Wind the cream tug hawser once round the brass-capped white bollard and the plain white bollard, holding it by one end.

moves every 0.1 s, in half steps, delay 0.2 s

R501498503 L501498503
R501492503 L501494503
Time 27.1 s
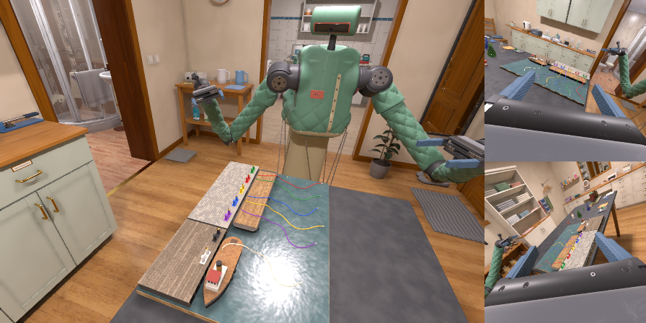C530 R468565488528507404407527475110e483660611 L641573395400507499499497600110e746642484

R501482503e496482499 L501482503e497486497
R502468501e501468498 L502466501e496468499
R501454503e497456497 L502454501e497456497
R501446503e487452495 L501448503e498454493
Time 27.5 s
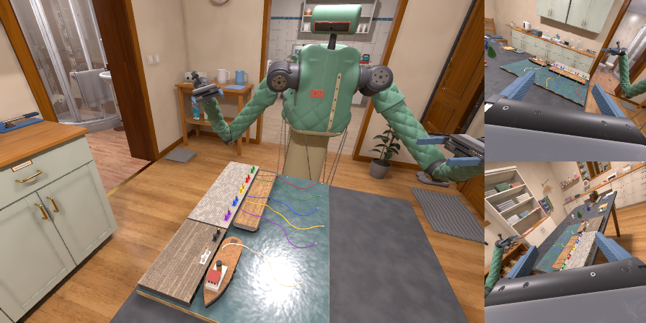C530 R468563488528507404407527475110e482659611 L641570395400507499499496600110e746641484

R501446503e487454495 L501448503e497456492
R501454503e494458498 L501454503e495460496
R501456503e496458499 L502456501e497460497
R501460503e499460497 L501460503e496462499
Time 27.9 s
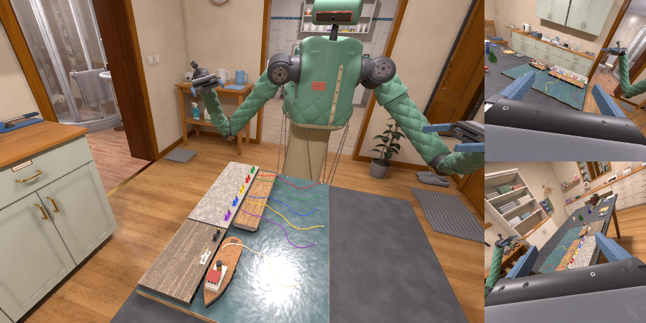C530 R468552488528507404407527475110e481649610 L641559395400507499499497600110e746631484

R502458501e497458497 L501456503e497460497
R502458501e496458499 L501456503e497460497
R501460503e498460499 L502460501e496462499
R503468503e506464500 L501470503e495466502
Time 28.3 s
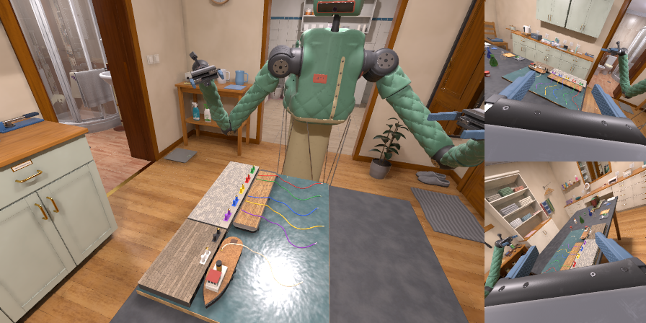C530 R468543488528507404407527475110e481640611 L641550395400507499499497600110e746622484

R503478503e508476501 L503480503e496476505
R501492503
L502498501
hold
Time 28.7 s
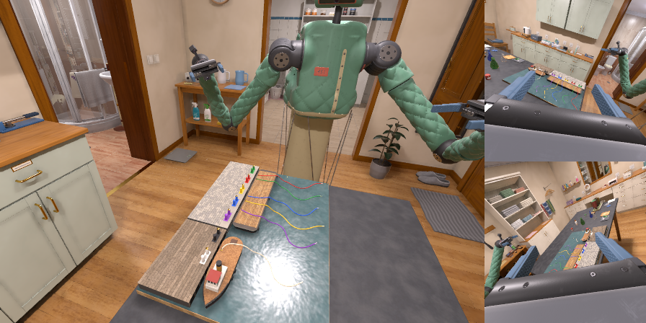C530 R468538488528507404407527475110e483633611 L641545395400507499499497600110e746614485

hold
R502498501500500500495
R506500483500502500500
R512502462502504501489
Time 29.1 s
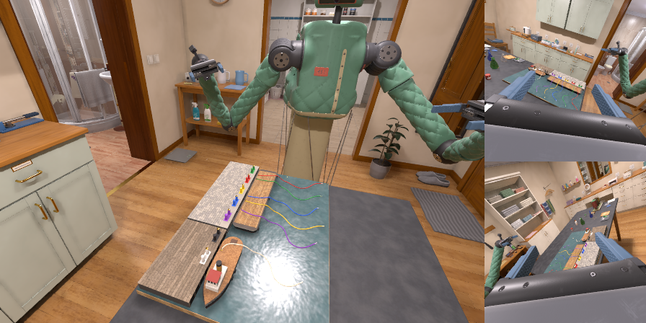C530 R468538488528507404407527475110e483633611 L641545395400507499499496600110e746614484

R517506438504506501500
R521512418506508500495
R524516404511512500500
R525518400513516501495
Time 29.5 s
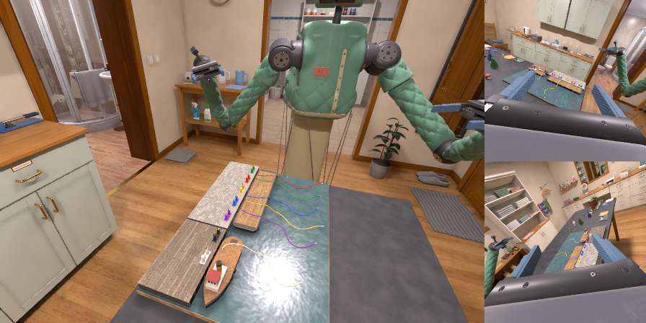C530 R470539477525509404406527478094e479632608 L641545395400507499499497600110e746614484

R525518400513516501500
R527520403513516501494
R527522401513518501500
R530524400513518501495
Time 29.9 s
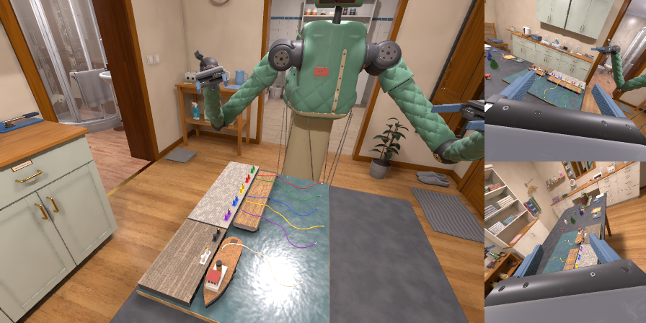C530 R475544457516517403405529489089e468627596 L641545395400507499499496600110e746614484

R531526403513518501500
R531528407515518501495
R534528406515518501500
R536530407513518501494
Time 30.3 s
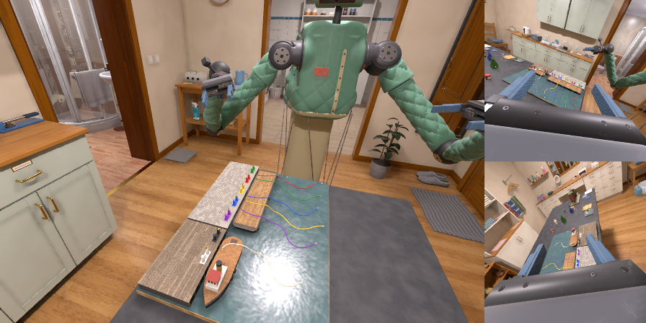C530 R482551432502528404404528507073e462625575 L641545395400507499499496600110e746614484

R540532406513518501500
R542534407515518501495
R543534411513516501500
R543534416513516501495e523488402
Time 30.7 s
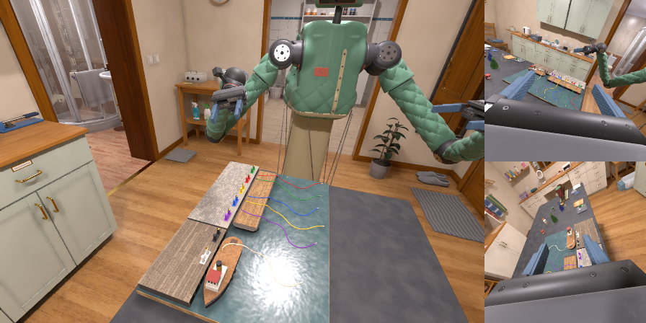C530 R490559411489538408406526522062e465625549 L641545395400507499499496600110e746614485

R538526435511512500500e451436438 L500496504
R528520455506510500500e399392468
R517518466506508500500e399380474
R519518467507506498494e424392464
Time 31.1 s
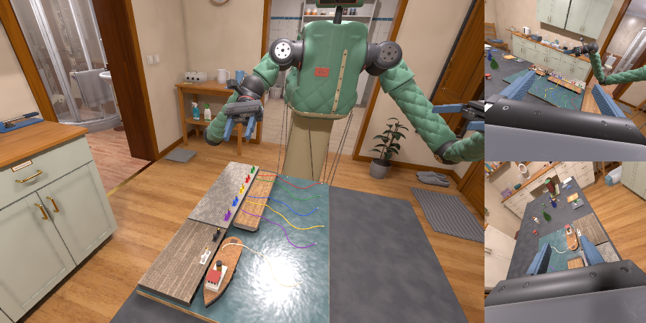C530 R499565395480545413409523533057e466620530 L641545395400507499499496600110e746614485

R523522462507508498500e447400449
R530528456509510499500e465408435
R532530450511510500495e486420426 L502498501
R538534446511512500500e508440417
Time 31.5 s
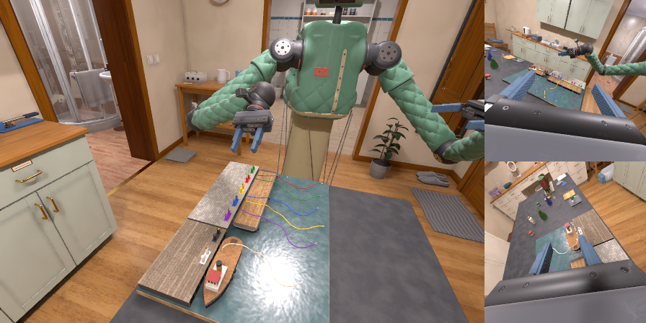C530 R504571385472549417412521542051e448596523 L641545395400507499499497600110e746614485

R547542439513514501494e529452402
R553548435513516499500e547468396
R553548435513516499495e560482399
R552550437513516499500e569492404
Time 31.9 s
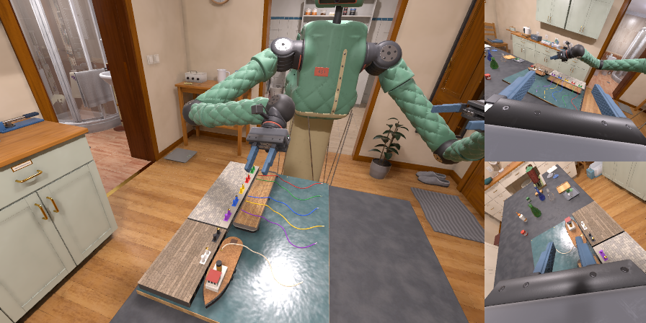C530 R513580372464556425416516552040e449581505 L641545395400507499499496600110e746614485

R553550441513516501500e574492408
R554552444515516501500e570470407 L499496504
R551550445513516499500e564446407
R549550444513516499500e567436408 L499496504
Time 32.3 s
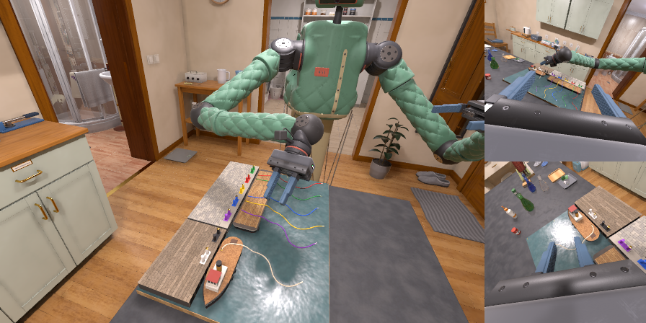C530 R525593358455563436424510564035e462578486 L641545395400507499499496600110e747614485

R548552448513516501497e574438413
R549550450511514500500e578440419
R546548453509510499500e580444426
R537540459505506498500e574466443
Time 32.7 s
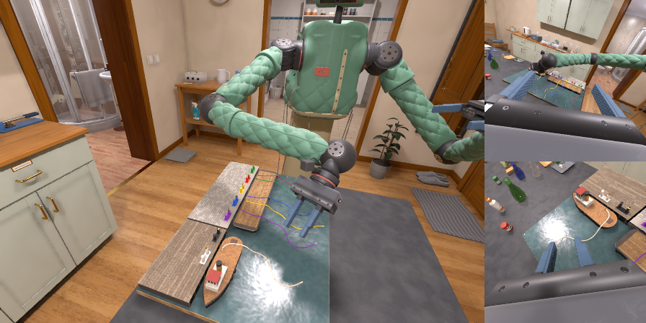C530 R537605345447568449433503574035e476564467 L641545395400507499499496600110e747614485

R529530468503504499500e564496462
R517518485503502499500
hold
R499498502
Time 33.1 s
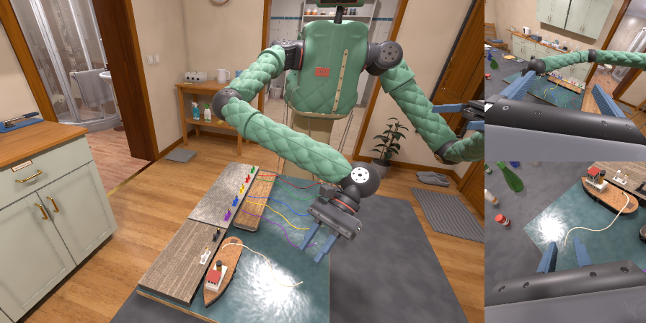C530 R544613337445570454436500577032e489556455 L641545395400507499499496600110e746614485

hold
hold
hold
R499496504
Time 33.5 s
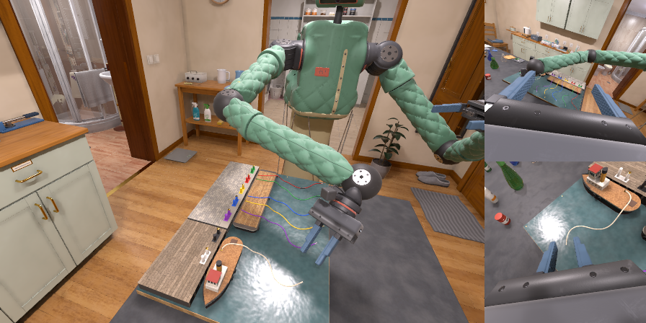C530 R545614336445570455436500577032e490557455 L641545395400507499499497600110e747614485

R496494505
L499496504
hold
hold
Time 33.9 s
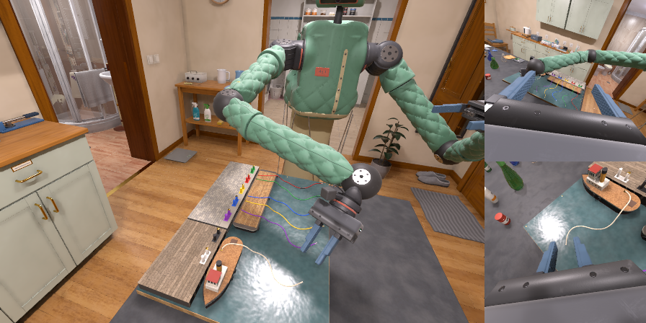C530 R544614336445570455436500577032e490557455 L641545395400507499499496600110e747614485

R495508496
R489520489500500500496
R485530488
R483532487498502499495
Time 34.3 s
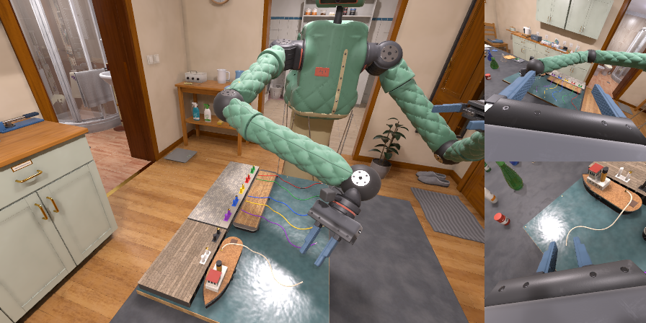C530 R544616335445570455436500577032e490557455 L641545395400507499499497600110e747614485

R485532490498502499497
R486528492500502500495
R490524494
R490522494
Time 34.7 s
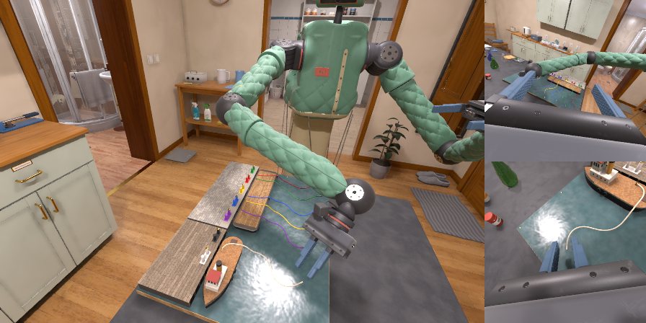C530 R541623332444570455437500578022e492560455 L641545395400507499499496600110e747614485

R493520497
R494516498
R496514499e521504491
R496510500500500500497e520496488
